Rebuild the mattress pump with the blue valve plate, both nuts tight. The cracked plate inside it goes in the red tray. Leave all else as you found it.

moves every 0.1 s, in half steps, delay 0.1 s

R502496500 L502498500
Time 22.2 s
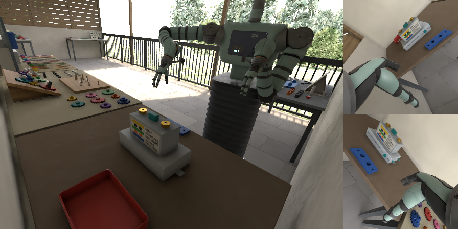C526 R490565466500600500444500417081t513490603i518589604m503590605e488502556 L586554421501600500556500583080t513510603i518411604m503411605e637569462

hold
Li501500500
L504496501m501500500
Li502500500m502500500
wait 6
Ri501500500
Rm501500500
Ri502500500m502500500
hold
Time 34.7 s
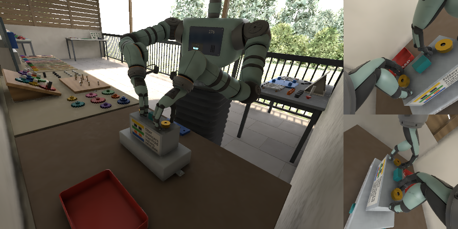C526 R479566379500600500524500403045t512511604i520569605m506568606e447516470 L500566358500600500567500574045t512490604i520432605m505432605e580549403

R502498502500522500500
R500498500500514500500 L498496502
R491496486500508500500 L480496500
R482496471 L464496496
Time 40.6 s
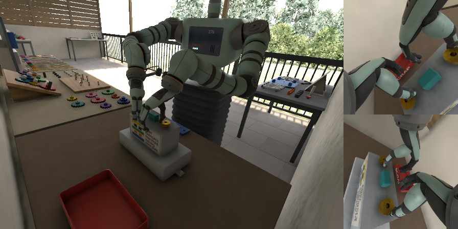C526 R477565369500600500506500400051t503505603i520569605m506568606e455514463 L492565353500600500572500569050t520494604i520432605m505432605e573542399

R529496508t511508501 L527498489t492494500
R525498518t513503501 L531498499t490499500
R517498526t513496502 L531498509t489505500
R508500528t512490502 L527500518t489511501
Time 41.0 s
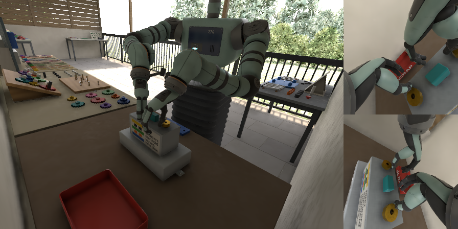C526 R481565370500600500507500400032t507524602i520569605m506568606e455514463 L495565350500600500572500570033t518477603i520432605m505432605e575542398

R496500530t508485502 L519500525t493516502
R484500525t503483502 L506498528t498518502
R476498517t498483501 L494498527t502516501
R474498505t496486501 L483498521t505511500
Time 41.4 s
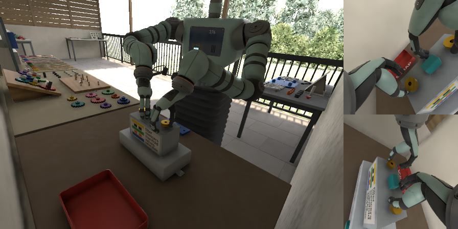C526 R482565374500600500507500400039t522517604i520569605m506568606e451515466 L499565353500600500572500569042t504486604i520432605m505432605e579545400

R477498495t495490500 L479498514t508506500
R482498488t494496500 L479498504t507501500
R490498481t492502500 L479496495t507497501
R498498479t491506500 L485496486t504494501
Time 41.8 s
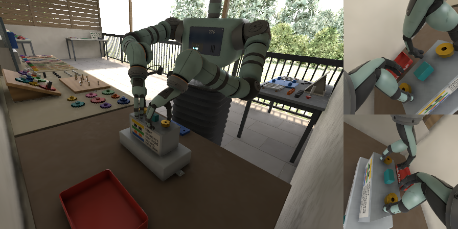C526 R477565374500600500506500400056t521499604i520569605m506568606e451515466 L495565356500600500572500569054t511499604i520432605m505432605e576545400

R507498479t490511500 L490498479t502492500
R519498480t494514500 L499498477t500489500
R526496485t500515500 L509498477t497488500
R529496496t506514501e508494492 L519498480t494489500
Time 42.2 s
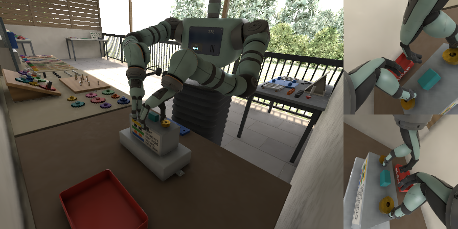C526 R477565370500600500507500400054t504502603i520569605m506568606e455515463 L491565353500600500572500569052t520497604i520432605m505432605e573542399

R529496508t511512501 L527498488t492491500
R527498518t514507501 L533498499t490497500
R521498525t515500501 L533498507t488503500
R510500529t515492502 L527500516t488510501
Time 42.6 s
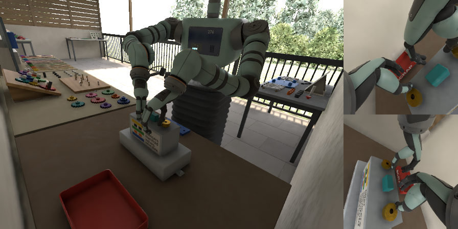C526 R481565370500600500507500400032t504523602i520569605m506568606e455513463 L494564350500600500572500570033t519477603i520432605m505432605e575542398

R498500530t512485503 L519500525t490516502
R486500526t507481503 L508500528t495520502
R476500517t501481502 L496498528t501519501
R474500507t498484501 L483498521t505514500
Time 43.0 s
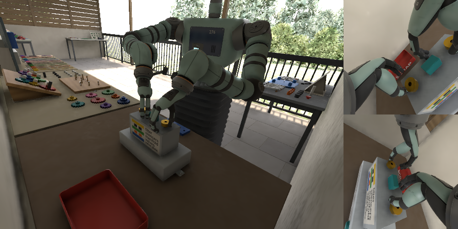C526 R482564374500600500507500400037t522519604i520569605m506568606e451514466 L499565353500600500572500569039t504484604i520432605m505432605e579545399

R476498497t493489500 L479498514t508508500
R482498488t491494500 L479498504t508502500
R490498481t490499500 L479498495t507498501
R500498480t493505500 L485498486t505495501
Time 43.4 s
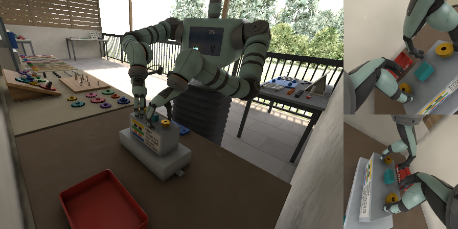C526 R477565374500600500506500400056t519500604i520569605m506568606e451514466 L495565356500600500572500569055t510499604i520432605m505432605e576545400

R511498480t496508500 L492496480t502492501
R518496481t500510500 L499496477t500489501
R525496489t504511501 L509498477t496487500
R529498498t508511501 L520498482t494488500
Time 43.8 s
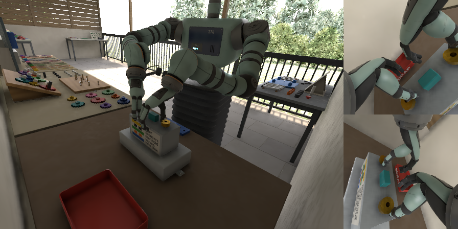C526 R477565370500600500507500400053t505503603i520569605m506568606e455514463 L491565353500600500572500569053t520498604i520432605m505432605e573542399

R529496506t511508501 L527498488t492491499
R527496516t515505501 L531498497t490497500
R523498526t517499502 L533498507t488502500
R510498531t513491502 L529498519t489508501
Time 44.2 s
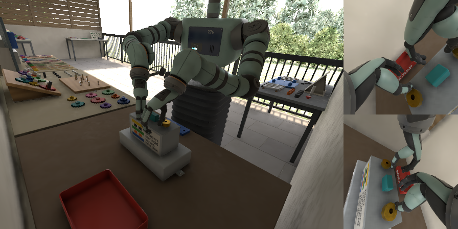C526 R481565370500600500507500400034t507522603i520569605m506568606e455514463 L494564350500600500572500570034t518478603i520432605m505432605e575542398

R494498529t506488501 L517500526t493514501
R483498523t502490500 L502498527t498515501
R478498516t498492500 L494498525t503511501
R485496521 L503498525t505507501
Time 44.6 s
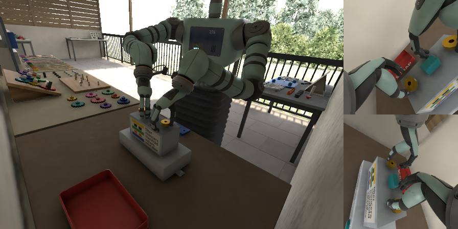C526 R482565375500600500507500400044t521511604i520569605m506568606e451514466 L499564354500600500572500569044t505488604i520432605m505432605e579545400

R494494527t496498500 L518496522t506502500
R500494520t494501500 L517494514t505498500
Rt494503500 Lt503496500
Lt502496500
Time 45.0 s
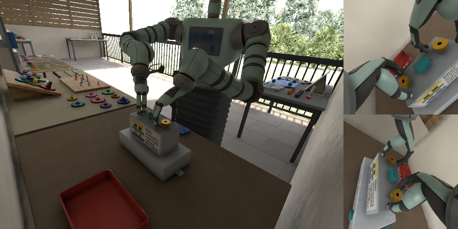C526 R479564379500600500506500400048t517507604i520569605m506568606e447514470 L500564358500600500572500569049t511494604i520432605m505432605e581547401

R502498502
hold
hold
R502498502t500503500i500497500m500496499 L501498504t500497500i500503500m500503500
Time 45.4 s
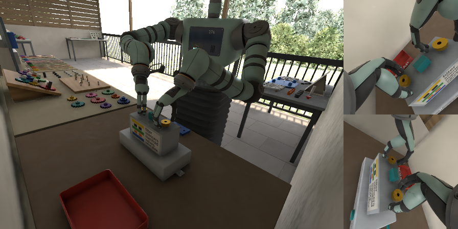C526 R479564379500600500506500400046t513510604i520569605m506568606e447514470 L500564358500600500572500569045t512490604i520432605m505432605e581547401

R502500502t500505500i500495500m500494499 L503500505t500495500i500505500m500505500
Rt500505500i500495500 Lt500495500i500505500m500505500
Rt500504500i500495500m500495500 Lt500496500i500505500m500505500
R499498504t500504500i500496500m500496500 Lt500496500i500505500m500505500
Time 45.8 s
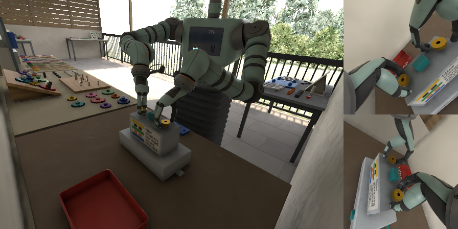C526 R479565379500600500506500400038t513514604i520565605m505563605e447515470 L501565358500600500572500569037t513486604i520436605m505436605e581548401

Rt500504500i500496500m500496500 Li500504500m500505500
Rt500504500i500496500m500496500 Lt500496500i500504500m500505500
R502496502500496500500t500504500i500496500m500496500 L502496502500498500500i500504500m500505500
R502496500500484500500t500504500i500496500m500496500 L502496502500484502500t500496500i500504500m500505500
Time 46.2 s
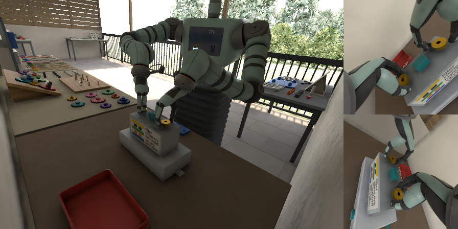C526 R479565379500600500506500400029t513518604i520560605m505558605e447515470 L501565358500600500572500569028t513483604i520441605m505442605e581548401

R502494502500472500500t500504500i500496500m500498500 L502494502500470502500t500496500i500504500m500500499
R501494504500466500500t500499500i500496500m500501500 L501494504500464500500t500498500i500501500m500502499
R500494502500464500500t500506499i500499500m500498499 L499494504500464500500t500492498i499504499m500505498
R502494502500462500500t501512497i499496499m500494498 L499494504500464500500t501487497i499507498m500508498
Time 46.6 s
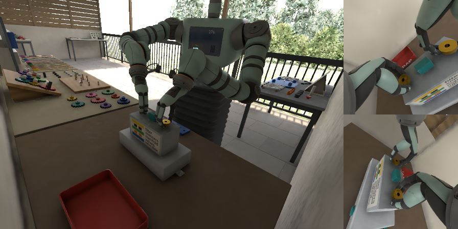C526 R479565379500600500525500403025t513519605i520557605m505557605e447515470 L501564358500600500558500582025t513480604i521443606m505443605e578549403

R501494504500464500500t501516496i499494498m500493498 L501494504500464498500t502485496i499508498m500509497
R502492502498468500500t501516496i499492498m499493498 L501492504498468498500t502485496i499509498m500509497e474494509
R502490502498472500500 L501490504498474500500t502485496m499509497
R501492504500484500500t501516495i499491497m500492497 L501492504500484500500
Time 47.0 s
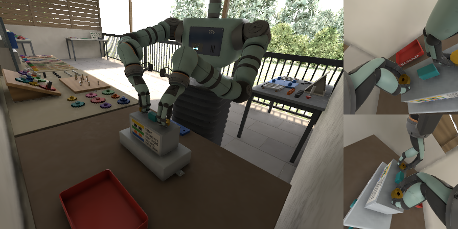C526 R479564379500600500550500413022t513522604i520557605m505556605e448516469 L501564358500600500534500594022t513479604i521444605m506444605e572549407

Rm500492497
L502494502
hold
hold
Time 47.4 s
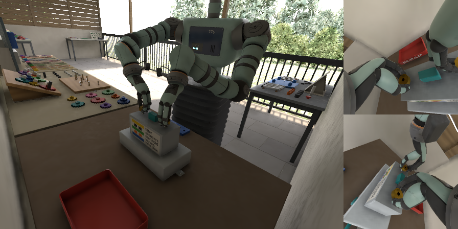C526 R479563379500600500556500417021t513522604i520556605m505555605e449516469 L501563358500600500527500596021t513479604i521444606m505445605e570549408

hold
R502476502 L502478502e498488489
R499458504 L502462502e495484485
R493466505500506502500 L510468502500504500500e501490488
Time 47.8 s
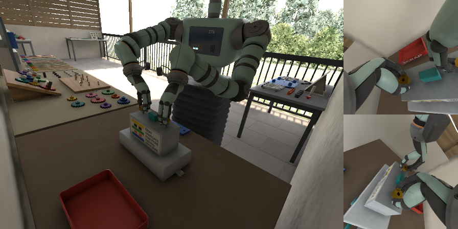C526 R479562379500600500556500417021t513522604i520556605m505555605e449515469 L501562358500600500528500596021t513479604i521444606m505445605e570549407

R484482507500512500500 L521484498500510500500
R473498511500520500500e485490513 L539500492500516500500
R461512512500528500500 L556516486500522500500
R452516514500534500500 L571524483500530500500
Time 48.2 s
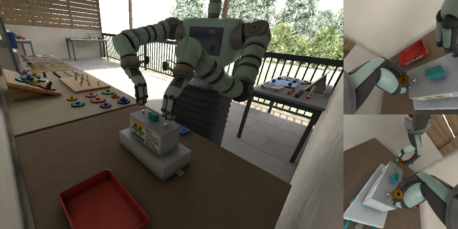C526 R475558380500600500548500412021t513522604i520556605m505555605e445512471 L505558357500600500534500594021t513479604i521445606m505445605e575549405

R450518516500536500500 L582530481500534500500
R448518515500536500500 L584532481500534500500
R448518515500536500500 L578534482500532500500
R447518517500536500500 L569542484500528500500
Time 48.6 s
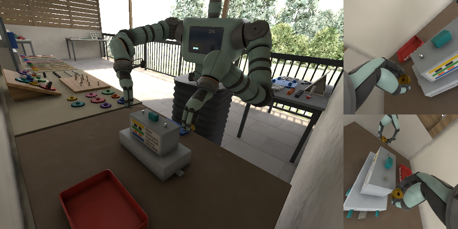C526 R464562383500600500523500403021t513522604i520556605m505555605e441512477 L522565353500600500556500583021t513479604i521445606m505445605e596552403

R447518517500536502500 L560550487500526500500
R448520515500536502500t502516496 L550558488500520500500t500485496i498509497
R450522516500534500500 L539566492500516500500
R456530515500532500500 L528574496500512500500
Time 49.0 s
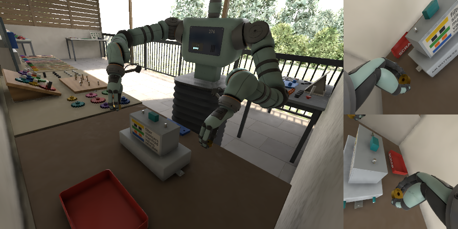C526 R452567386500600500495500400021t513522604i520556605m505555605e438513481 L535577349500600500571500570021t513479604i520445605m505445605e611553406

R461540512500528500500 L519574498500506500500
R467552511500522500500 L510560500
R476560509500518502500 L503542503498502500500
R484570507500512502500 L500520502
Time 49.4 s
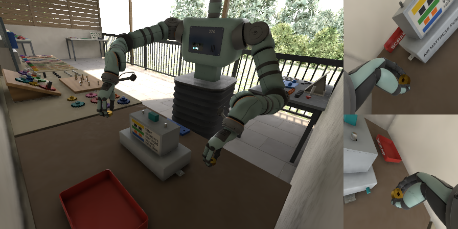C526 R443577388501600500474500403021t513521604i520556605m505555605e438518483 L540593348499600500575500566021t513479604i520445605m505445605e614556410

R489574506500508500500
R495562505
R499542504
R502520502
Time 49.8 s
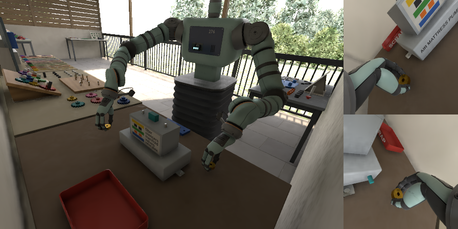C526 R440593389500600501467501405021t513521604i520556605m505555605e443526482 L540596348500600500576500565021t513479604i520445605m505445605e614556411

hold
hold
hold
R502504502497500503500 L502502502503500503500
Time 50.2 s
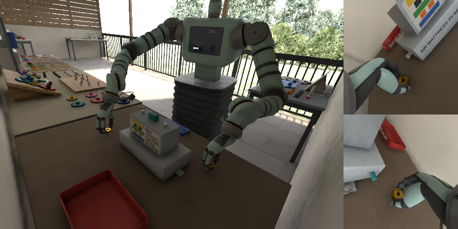C526 R440596389500600500468500405021t513521604i520556605m505555605e444528481 L540596348500600500576501565021t513479604i520445605m505445605e614556411

R502512502497502505500 L502508502505500505500
R502514502 L502512502505500505500
R502512502t501512497i499494498m500495498e506502491 L502514502t500488497i499506498m500505498
R502508502t500504499i500498499m500498499 L500510502t500496499i500502499m500502499
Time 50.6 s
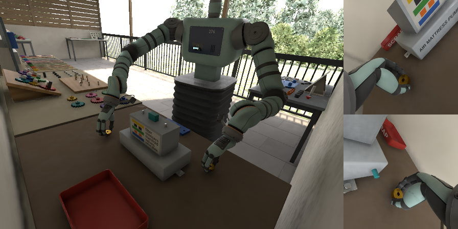C526 R440599389498600499467498406022t513521604i520556605m505555605e445530481 L540599348497600503576501565021t513479604i520445605m505445605e614557411

R499504504t500499500i500501500m500501500 L500506502t500501500i500499500m500499500
Rt500499500i500501500m500501500 Lt500501500i500499500m500499500
Rt500499500i500502500m500502500 Lt500501500i500498500m500498500
Rt500498500i500502500m500502500 Lt500502500i500498500m500498500
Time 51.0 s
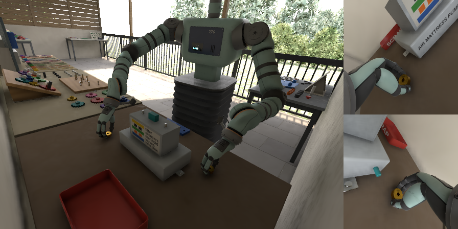C526 R440600389498600499467498406025t513519605i520558605m505557605e445530481 L540600348497600503576501565025t512481604i520443605m505444605e613557411

Rt500495500i500506500m500507500 Lt500506500i500494500m500493500
Rt500493500i500507500m500508500 Lt500507500i500492500m500491500
Rt500495500 Lt500504500
R500494502 L500494502
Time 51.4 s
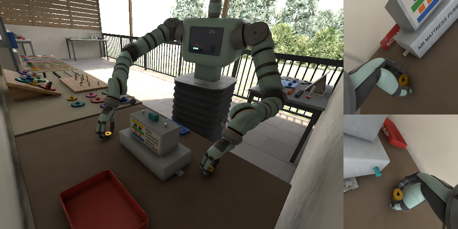C526 R440600389498600499467498406037t513514605i520564605m505564605e445530481 L540600348497600503576501565038t512487604i520436605m505436605e613557411

R502472502 L500478502m501499500
R502446502 L502462502
R502422502 L502460502
R502404502 L500466502
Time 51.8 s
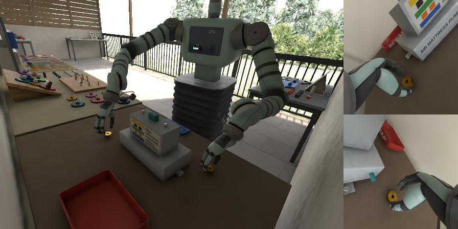C526 R440593389498600499467498406040t513513604i520566605m505565605e443527482 L540595348497600503576501565040t512487604i520434605m506434605e614556411

R504398501 L500478502
R510400500500502500500t500504500i500498500m500498500
R524414493500506500500t500505500i500495500m500495500e490454488
R538428486500508498500
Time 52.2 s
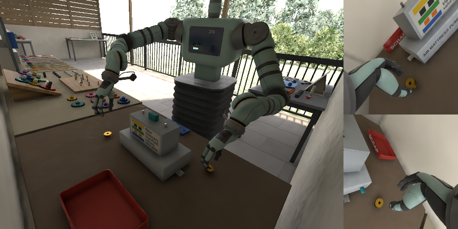C526 R442571388497600498466498406038t513514605i520565605m505565605e437518484 L540592348497600503576501565040t512487604i520434605m506434605e615555410

R556444479502514498500t500503500i500499501m500499500
R573458473502518500500t500509498i499497500m500497499
R585474467500520500500t500502500i500499500m500499500
R594482463498524498500t500499500
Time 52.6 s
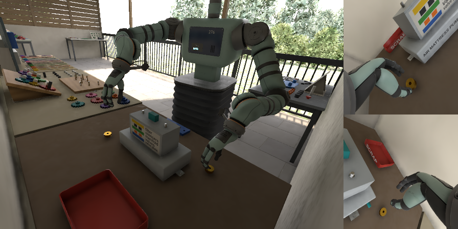C526 R455561383498600500455499411027t513521604i520561605m505561605e440511476 L540592348497600503576501565040t512487604i520434605m506434605e615556409

R596484462498524498500
R596484464500524500500
R596484466500524500500
R589484468500522500500e586486445
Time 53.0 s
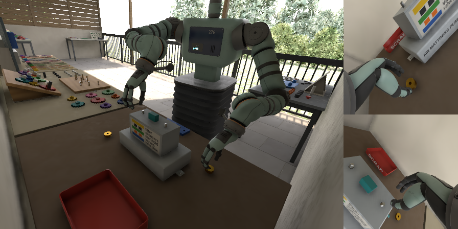C526 R476558374499600500439499421029t513519604i520560605m505560605e455510462 L540592348497600503576501565040t512487604i520434605m506434605e615556409

R567486476498516500500e570486460 L500496502
R544490485498512500500
R521494496
R506496501
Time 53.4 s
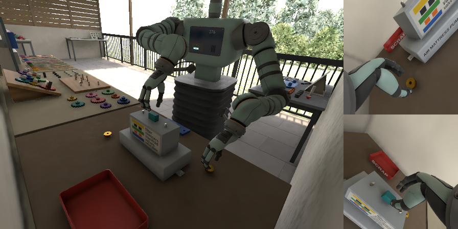C526 R490556369499600500430499428029t513519604i520560605m505560605e470508453 L540592348497600503576501565040t512487604i520434605m506434605e614555409

hold
hold
hold
hold
L502494502e494506501
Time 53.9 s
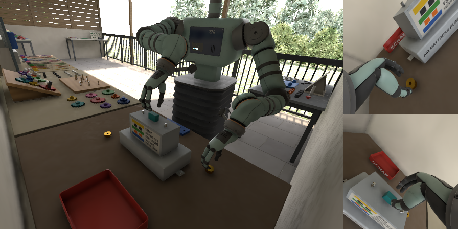C526 R490556369499600500430499428029t513519604i520560605m505560605e471508452 L540592348497600503576501565040t512487604i520434605m506434605e614555409

R499494504e497504497 Le496512499
Re495510495 Le500516492
Re491514494 L498494502e503520488
Re490516492 Le503524486
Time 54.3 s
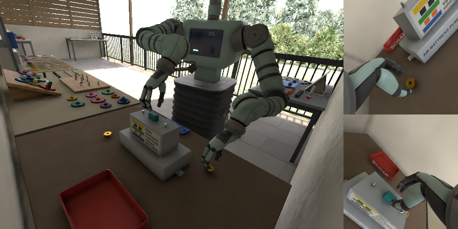C526 R490556369499600500430499428029t513519604i520560605m505560605e470509452 L540592348497600503576501565040t512487604i520434605m506434605e614558409

Re488520491 Le503528484
Re488524489 Le504530482
Re486522489 Le504530480
Re488522487 Le505530479
